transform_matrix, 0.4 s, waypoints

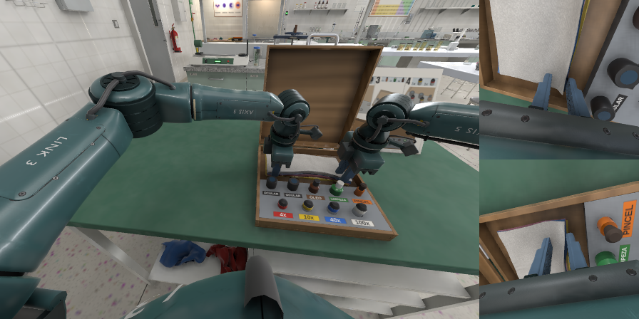R 479 -264 838, 13 0 -99, -99 0 -13, 24. L 486 -66 839, 14 1 -99, -99 2 -14, 24. Base. Head 6 40. Camera 114 8 1181, 76 8 -64, 10 -100 0
right matrix: 0.001 -0.992 0.128 0.479 -1.000 -0.001 -0.005 -0.264 0.005 -0.128 -0.992 0.838; gripper: 0.024
left matrix: -0.019 -0.990 0.139 0.486 -1.000 0.021 0.013 -0.066 -0.016 -0.139 -0.990 0.839; gripper: 0.024
base: 0.000 0.000 0.000
head: 0.098 0.700

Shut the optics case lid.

right matrix: -0.005 -0.996 0.093 0.469 -1.000 0.005 -0.002 -0.263 0.002 -0.093 -0.996 0.941
left matrix: -0.020 -0.996 0.092 0.470 -1.000 0.021 0.016 -0.054 -0.018 -0.091 -0.996 0.937
